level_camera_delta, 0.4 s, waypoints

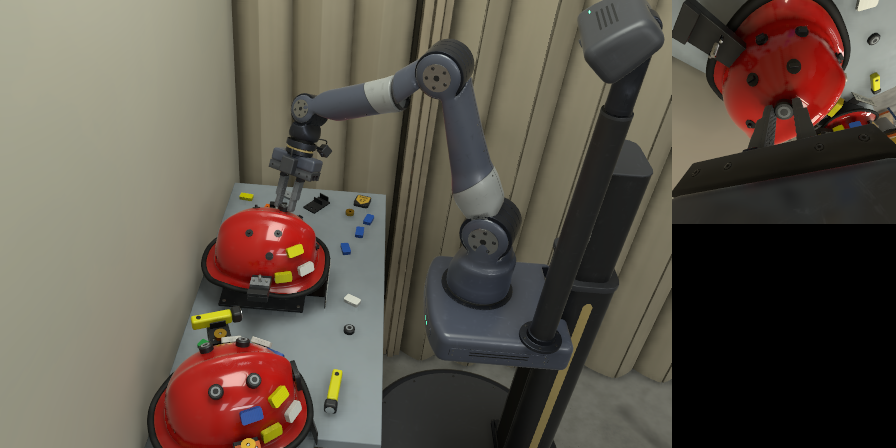R -74 914 1254, -23 89 -39, 87 0 -49, 24. Base. Camera 1125, 3 61 79, 100 -5 0

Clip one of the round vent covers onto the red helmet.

R498514495499500499476 B500500500
